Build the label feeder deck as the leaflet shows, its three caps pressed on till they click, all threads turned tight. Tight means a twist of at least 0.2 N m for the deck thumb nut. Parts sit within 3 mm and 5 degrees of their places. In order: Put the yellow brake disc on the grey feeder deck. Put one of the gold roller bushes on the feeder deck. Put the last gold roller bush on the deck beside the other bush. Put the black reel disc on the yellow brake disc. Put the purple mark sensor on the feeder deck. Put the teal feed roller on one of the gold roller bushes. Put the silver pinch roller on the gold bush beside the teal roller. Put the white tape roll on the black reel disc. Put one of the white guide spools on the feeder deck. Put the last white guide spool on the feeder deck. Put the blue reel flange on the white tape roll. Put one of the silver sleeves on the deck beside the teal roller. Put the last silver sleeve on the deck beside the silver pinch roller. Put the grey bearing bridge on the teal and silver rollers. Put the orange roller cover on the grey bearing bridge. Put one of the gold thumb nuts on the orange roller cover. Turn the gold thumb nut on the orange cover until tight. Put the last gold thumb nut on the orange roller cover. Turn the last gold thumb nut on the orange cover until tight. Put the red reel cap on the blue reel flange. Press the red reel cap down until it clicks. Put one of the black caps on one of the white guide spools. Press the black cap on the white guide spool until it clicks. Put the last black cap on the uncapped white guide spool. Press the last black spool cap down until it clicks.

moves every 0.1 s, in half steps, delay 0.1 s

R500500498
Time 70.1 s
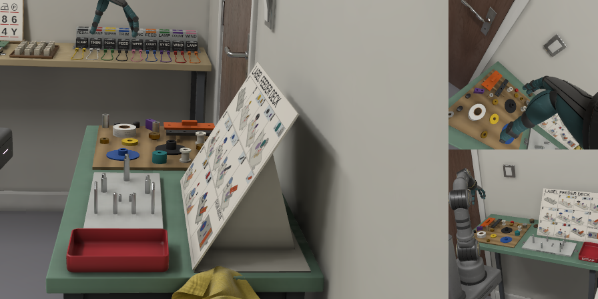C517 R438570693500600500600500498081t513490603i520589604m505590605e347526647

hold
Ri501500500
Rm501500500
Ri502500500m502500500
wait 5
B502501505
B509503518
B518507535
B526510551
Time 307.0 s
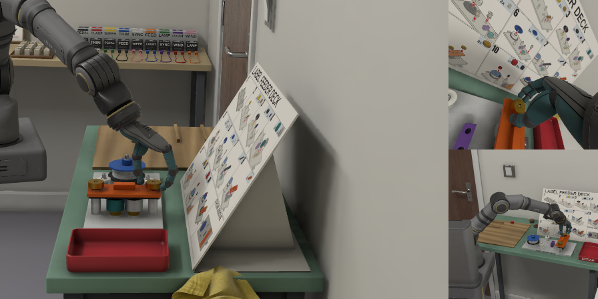C517 R473618569500600500594500466035t512515604i520563605m505563605e393545625

Rt501504500i500496500m500496500
Rt501505500i500495500m500495500
Rt500505500i500495500m500495500
Rt500505500i500495500m500495500
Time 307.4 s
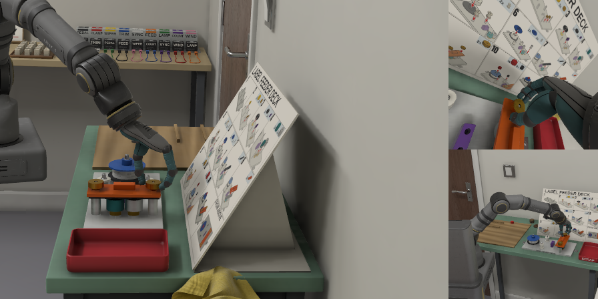C517 R473618569500600500594500466030t513518605i520560605m505560605e393545625

Rt500504500i500495500m500495500
Rt500499500i500495500m500495500
Rt500499500m500499500
Rt501511497i499495498m500496498
R500500502t502525491i498490496m500490495
Rt504535484i497483493m499484492
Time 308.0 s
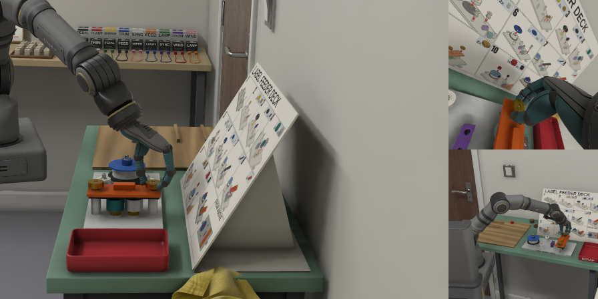C517 R474619569500600500594500466021t513521604i520554605m505555605e393545625

Rm499484492
Ri498482493m500483492
Rt502528489i498485495m501486494
Rt501523492i498487496m500488495
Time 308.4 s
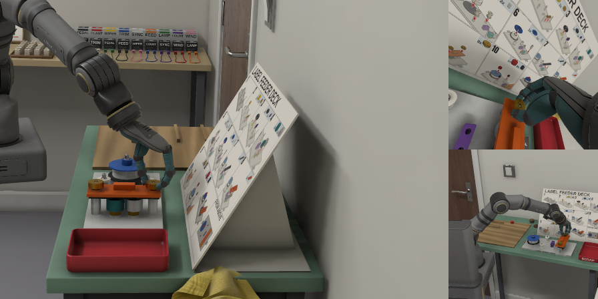C517 R473619569500600500594500466018t514524604i520554605m504554605e393545625

Rt500527489i497486495m498486494
Rt501529487i497485494m499485493
R500500500500504500500t500523491i498488496m500488495
R500500500500516500500t500524491
R501500502500530500500t501527489i498486495m499486494
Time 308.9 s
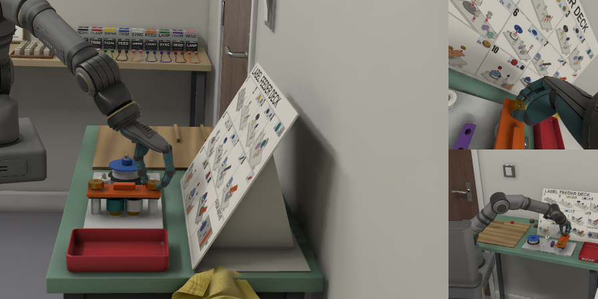C517 R473619569500600500594500466018t514523604i520554605m505554605e393545625

R501500502500540500500t500524491i498488496m499488495
R500500500500544500500t501523492
R500500500500544502500t503524491
R498498500500546502500t505527489i497487495m500485493
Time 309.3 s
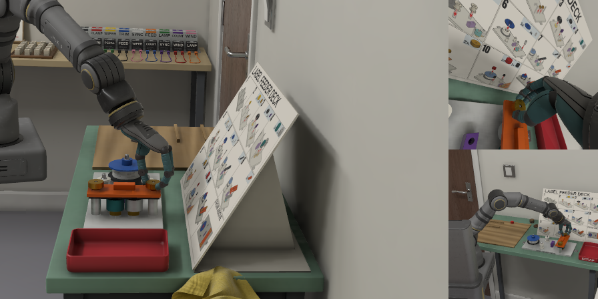C517 R474619569500600500585500448018t510524604i521553605m504555605e396543630

R499498498500546502500t507531487i497486495m500483492
R499498498500546500500t509532485i497485494m500481491
R497498497500546500500i497486494m499481491
R497498497500546500500t512532485
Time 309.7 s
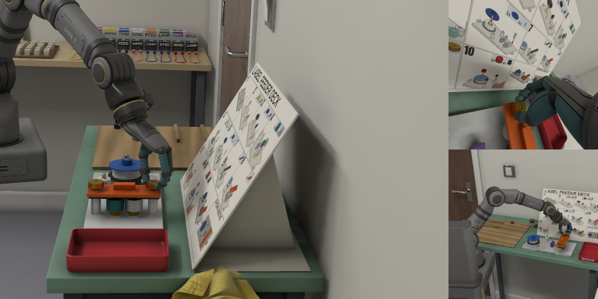C517 R474619569500600501569500428017t506524603i521551605m507556605e402542637

R496498499500546502500t513532485
R495498497500546502500
R495498497500548502500t515532485i497488495m497479490
R493498496500548502500
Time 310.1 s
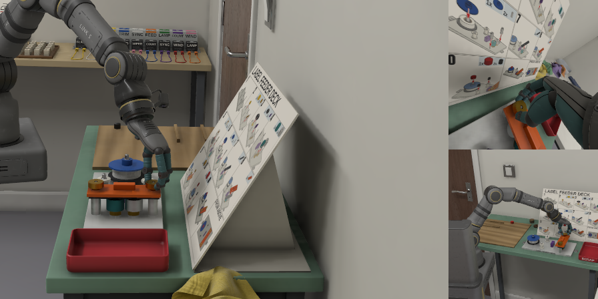C517 R474619570500600501549500413016t505525603i521549604m508557605e408543643

R493498496500548502500t517532485m495478489
R493498496498544501500t519532485
hold
R492498498500518500500t521532484m493477488
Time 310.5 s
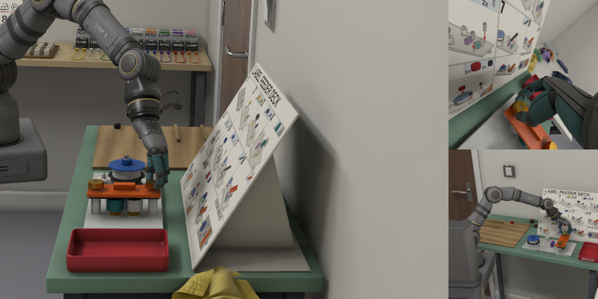C517 R475619570500600500525500403015t504526603i521549604m511557605e414546648

R490498498500508500500
Rt522533483m494476487
hold
R492498498
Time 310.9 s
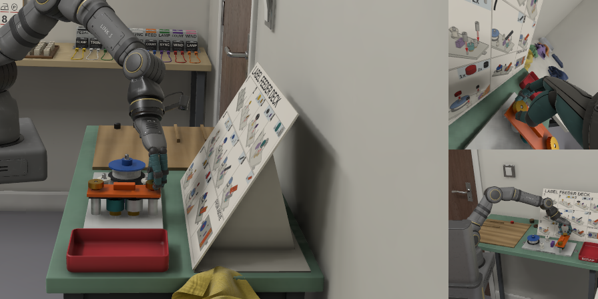C517 R475619569501600499519499402016t506525603i521549604m509557605e415546649

Rt515531485i497489495m500481490
Rt508514496i498494498m502491497
Rt499499500i499499500m501501501
Rt499498500i499500500m501502500
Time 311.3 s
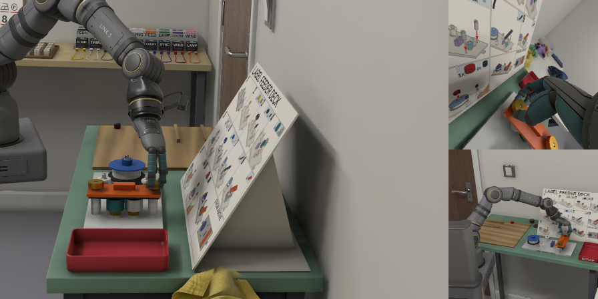C517 R474619569501600499519499402016t509525604i522551604m503555605e415546649

Rt500498500i499501500m501502500
Rt501498500i499502500m501502500
Rt501497500i499503500m501504500
R496500499501500502500t503490500i500511500m501509500
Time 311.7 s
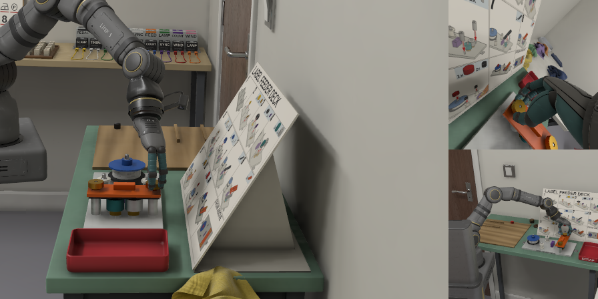C517 R474618569501600499518499402021t508522604i522552605m504558606e415546649

Rt503492500i498513499
Rt503494501i498511500m500503500
Ri498504500
Rm500499500
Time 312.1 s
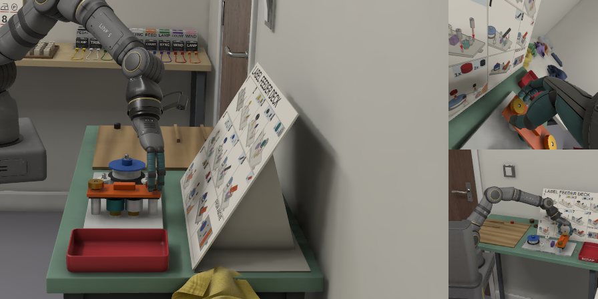C517 R473618569500600500518500402040t511514604i521566605m505566606e415546649

Rt501501500i500498500
R501484502t501501500
R501462506
R505450530500498500500
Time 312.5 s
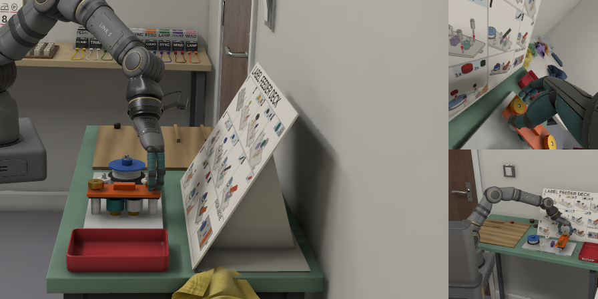C517 R474617569500600500518500402040t512513605i520565605m505565606e415546649

R510452564500496500500
R513468600500494500500
R517484621500492500500
R518496632500492500500
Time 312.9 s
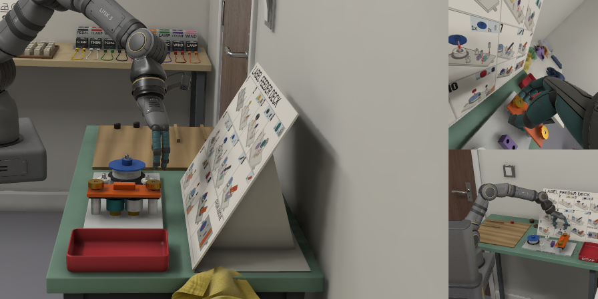C517 R475610580500600500521500402039t513514605i520565605m505565606e412542654

R519502636500490500500
R519504638502492500500
R519504638502490500500
R521504637502492500500
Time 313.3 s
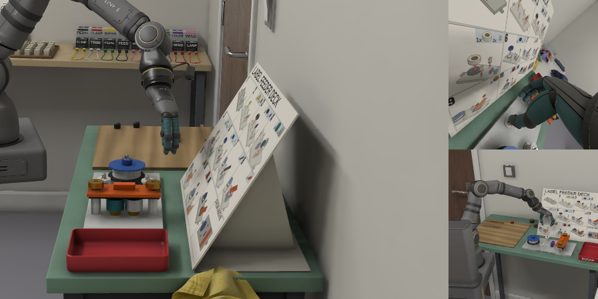C517 R478610603501600500526500403039t513514605i520565605m505565606e406537665

R521506637500490502500
R525508636500492502500
R530512634500490500500
R537516632502490500500
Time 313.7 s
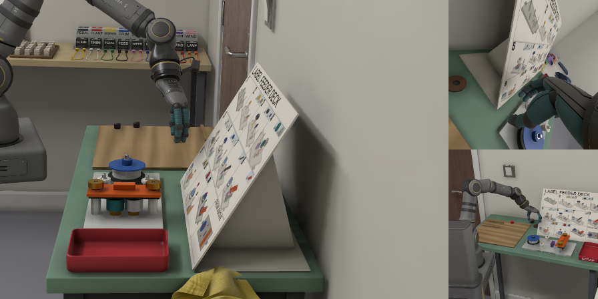C517 R482611626500600500531500405039t513514605i520565605m505565606e402535673

R541522631502490500500
R548526628502492500500
R553530625500492500500
R557532622500492500500
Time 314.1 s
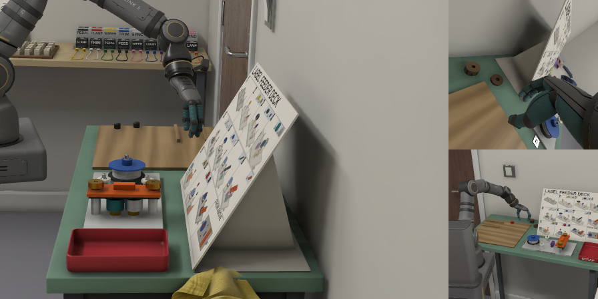C517 R487614645500600500535500406039t513514605i520565605m505565606e404537680

R558534619500490500500
R556536610500490500500
R552540601
R542542582502494500500
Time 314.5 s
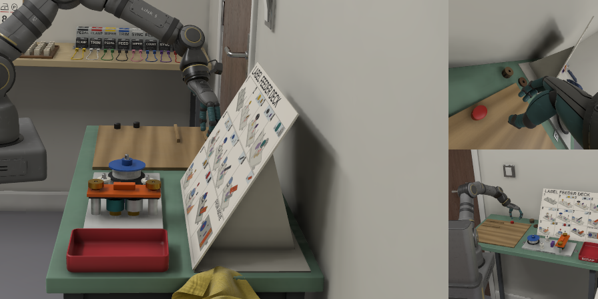C517 R498621667500600499541500409039t513514605i520565605m505565606e411545687

R531542559
R517534533502496499500
R509518514500498498500
R503506503
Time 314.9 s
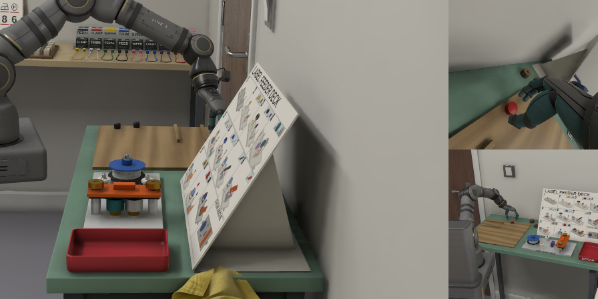C517 R503628677500600500543500410039t513514605i520565605m505565606e416553692

hold
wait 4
R499498498
hold
hold
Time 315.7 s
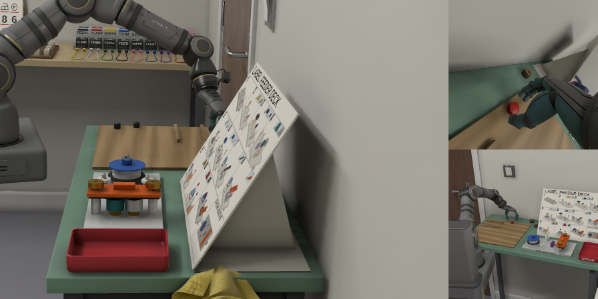C517 R503628677500600500543500410039t513514605i520565605m505565606e416553692

R500500498
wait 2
R500508498t500504500i500497501m500495500
R500514498t500505500i500496501m500494500
R500520498t500505500i500495500
R500520500t500505500i500493500m500494500
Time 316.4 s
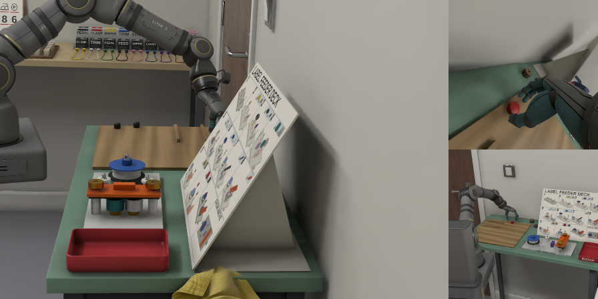C517 R503629677500600500543500410034t513516605i520563606m505562606e416553692

R500516500t500505500i500493500m500494500
R500512500t500505500i500494500m500494500
Rt500505500i500493500m500494500
Rt500502500i500493500m500494500
